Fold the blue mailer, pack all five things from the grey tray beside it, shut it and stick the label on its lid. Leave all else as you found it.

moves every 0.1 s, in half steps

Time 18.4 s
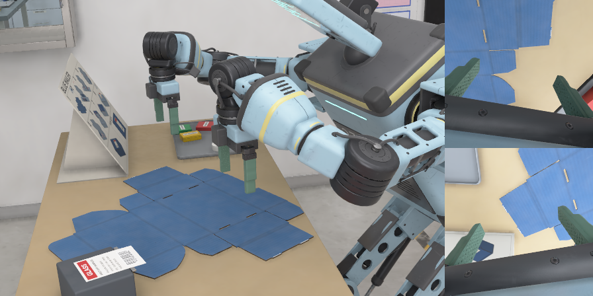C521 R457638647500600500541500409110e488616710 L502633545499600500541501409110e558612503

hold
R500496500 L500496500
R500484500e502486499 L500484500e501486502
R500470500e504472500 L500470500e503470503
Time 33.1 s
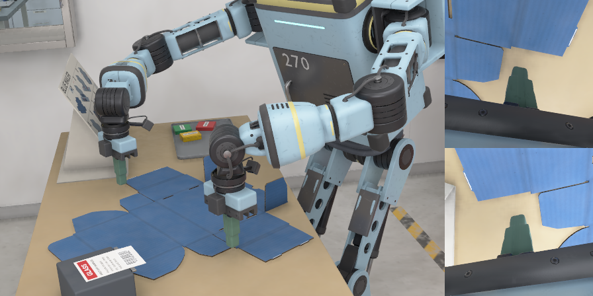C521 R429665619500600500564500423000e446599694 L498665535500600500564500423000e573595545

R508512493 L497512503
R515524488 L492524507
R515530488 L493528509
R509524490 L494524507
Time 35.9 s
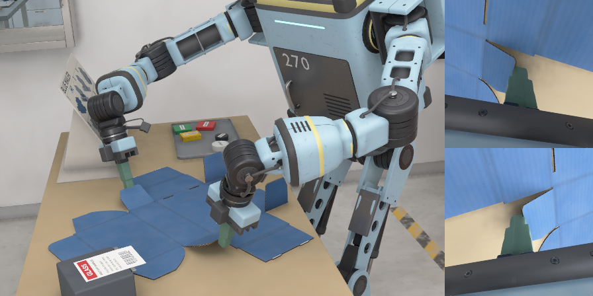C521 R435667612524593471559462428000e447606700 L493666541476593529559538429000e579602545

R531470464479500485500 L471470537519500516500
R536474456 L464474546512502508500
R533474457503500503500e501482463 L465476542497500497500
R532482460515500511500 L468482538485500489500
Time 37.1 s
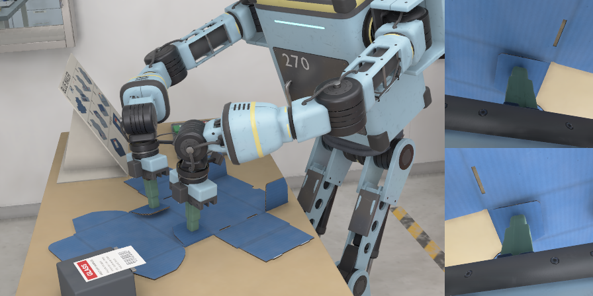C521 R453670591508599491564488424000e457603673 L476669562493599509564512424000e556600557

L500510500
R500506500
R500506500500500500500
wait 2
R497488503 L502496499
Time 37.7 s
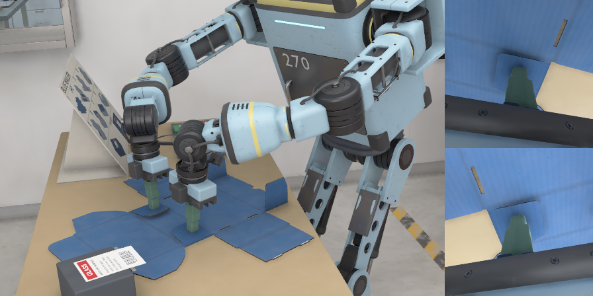C521 R453670591507599492564490424000e458603671 L476669562493599508564510424000e555600557

R494466507 L501488497
R490436513e477466518 L503482497
R493420516498500501514e473458524 L503478497
R503420529496500506507e467464541 L505476496
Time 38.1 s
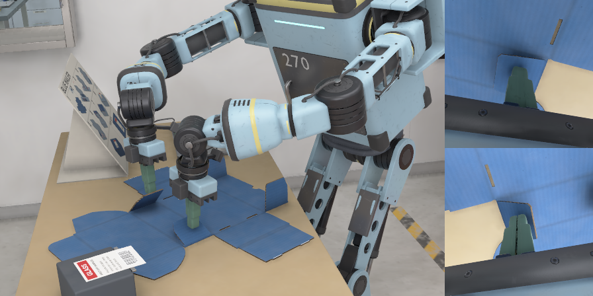C521 R451658593506599492564490424008e453597675 L476666561493599508564510424000e556598556

R520436541494500511500e464474557 L505472496
R539464551489502517505 L505468496
R555490558487502522512 L504466494
R563502563486502525500 L504464494
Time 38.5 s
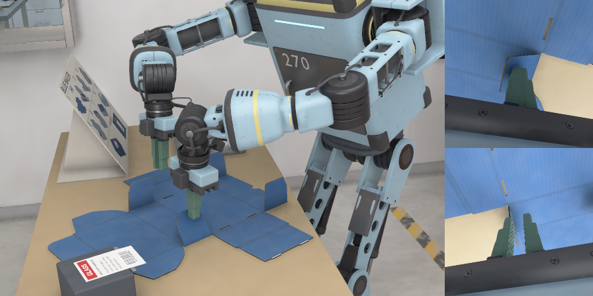C521 R458649604493599484564492424016e446594689 L477659560493599508564511424000e558595554

R566502564484500526506 L505462491499500498514
R569502566484500526500 L504468488500500496509
R569502566486502525506e496510527 L500476485502500493514
R569502566486502525500e499512513 L499482481501500491500
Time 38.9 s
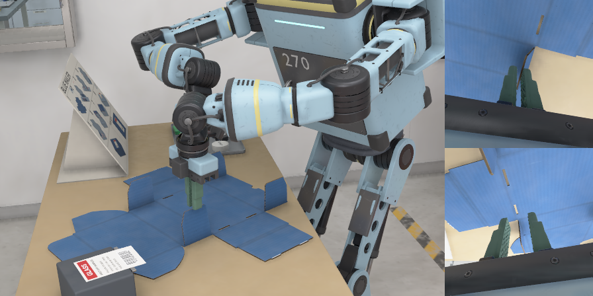C521 R473650618474593473564495424028e444597698 L478652558496600508564509424009e557592553

R566500564485502527504e505520502 L500482478501502491512e482480509
R562502560486500525500e510526492 L499484481501502491500
R555500552487500522500e512526482 L499486481499500492507
R539502539492502514500 L498496484500500489500
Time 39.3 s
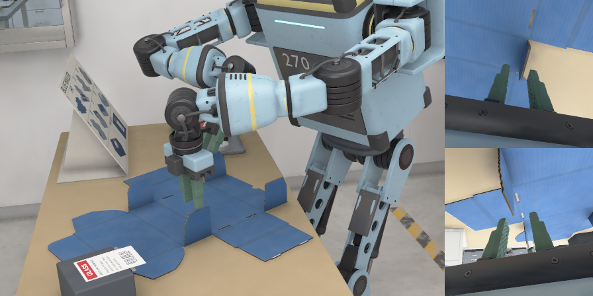C521 R486650631458583463564499424032e446602697 L478649554502600509564505423028e553588555

R523498521495502509503 L497496482500500489507
R514500514498500505500 L496502484501500491500
R511500513498500505500 L498502484499500492500
R508500510 L498500490500500494500
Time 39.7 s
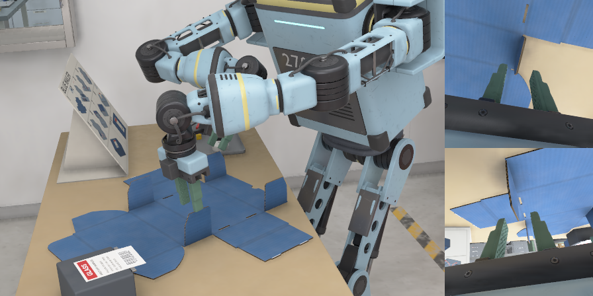C521 R489649635453579461564499423035e448605695 L478649550510599509564501423035e548588560

hold
hold
hold
R500514500501500502500 L499514503
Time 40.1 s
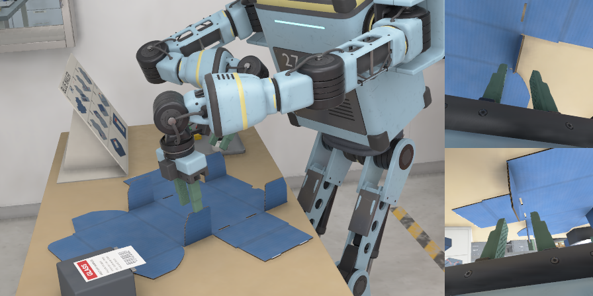C521 R490649635453579461564500423035e448605695 L478649550511599509564500423035e547587561

R499526503 L498526507
R498530505 L500532506
R495526504 L501528502
R499526503e500504506 L500526500
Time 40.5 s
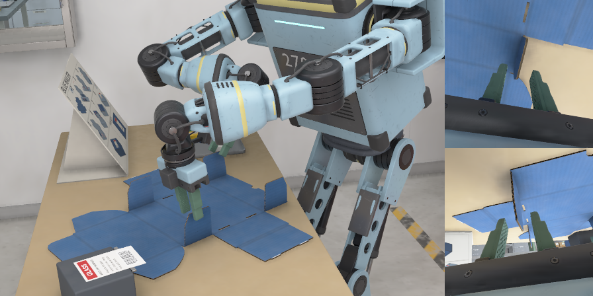C521 R490655636452579461564500423035e449608696 L478655551511599509564500423035e546591563

R501524502500500500484 L498522501500500500484
R503514497 L498514501
R505506496
L498500501
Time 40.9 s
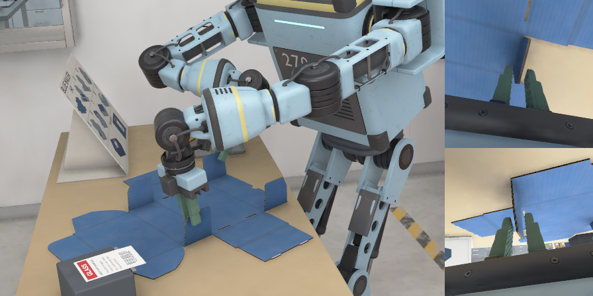C521 R490658636452579461564500423019e449609696 L477658551511599509564500423019e545592564

hold
hold
R500500500500500500481 L500500500500500500481
hold
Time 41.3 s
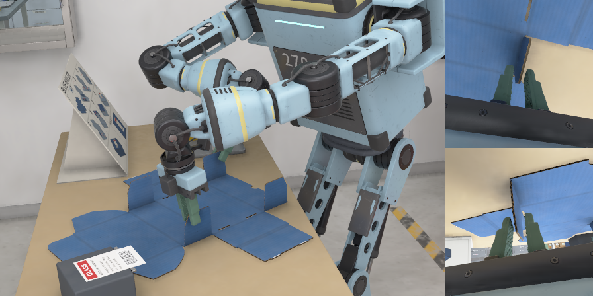C521 R490658636452579461564500423017e449609696 L477658551511599509564500423010e545592564

hold
hold
hold
hold
R497496497505500491500 L503496503492500507500
